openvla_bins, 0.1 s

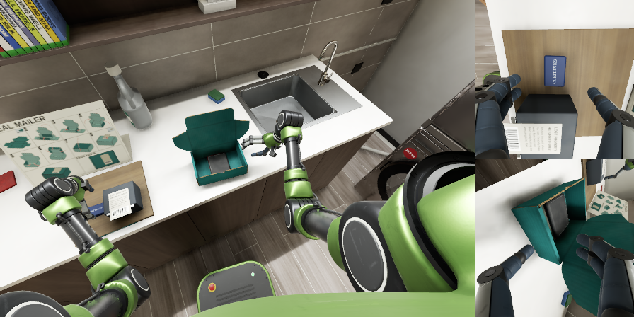R 52 -38 898, -82 32 48, -57 -45 -68, 66, tips 0 -42 146, 12 42 147, -12 41 147. L -575 173 772, -12 58 81, -33 -79 52, 104, tips 0 61 145, 12 -60 147, -12 -60 147. Base. Camera 1742, 0 -55 -84

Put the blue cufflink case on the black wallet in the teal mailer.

128 128 128 128 128 128 134 128 128 128 128 128 128 128 128 128 127 129 128 128 128 128 211 128 128 128 128 128 128 128 128 128 128 128 128
